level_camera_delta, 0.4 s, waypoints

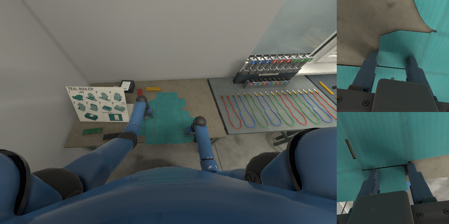R 177 843 313, -8 100 0, 100 8 4, 49. L -168 843 482, 8 100 0, 100 -8 5, 50. Base. Camera 858, 0 85 53, 100 0 0

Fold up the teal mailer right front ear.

R505494498500500500501 L512481489500501500499 B500499499
